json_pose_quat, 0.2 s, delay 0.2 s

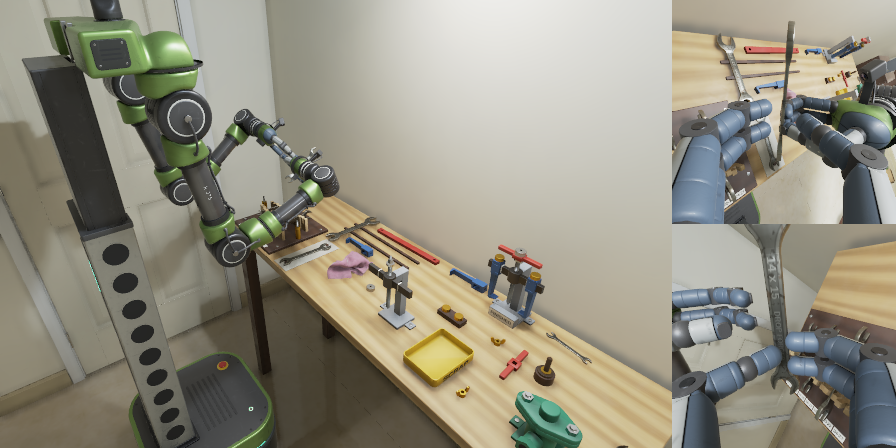R 508 -4 1111, 31 84 -44, 48 -54 -69, 3, tips 0 -10 130, 12 10 131, -12 10 131. L 513 28 1155, 40 -71 -58, -41 -71 58, 22, tips 0 20 145, 12 -19 146, -12 -19 147. Base. Camera -190 -1183 1679, 51 70 -50, 80 -60 -2
{"right": {"position": [0.508, -0.004, 1.111], "rotation": [0.456, -0.837, -0.144, -0.265], "gripper": 0.003, "thumb": [0.000, -0.010, 0.130], "index": [0.012, 0.010, 0.131], "middle": [-0.012, 0.010, 0.131]}, "left": {"position": [0.513, 0.028, 1.155], "rotation": [0.366, 0.881, -0.116, 0.277], "gripper": 0.022, "thumb": [0.000, 0.020, 0.145], "index": [0.012, -0.019, 0.146], "middle": [-0.012, -0.019, 0.147]}, "base": [0.000, 0.000, 0.000]}

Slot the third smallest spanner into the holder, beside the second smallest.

{"right": {"position": [0.507, -0.004, 1.111], "gripper": 0.000, "thumb": [0.000, -0.001, 0.124], "index": [0.012, 0.003, 0.127], "middle": [-0.012, 0.003, 0.127]}, "left": {"position": [0.526, 0.002, 1.134], "rotation": [0.363, 0.881, -0.118, 0.279], "gripper": 0.021}}
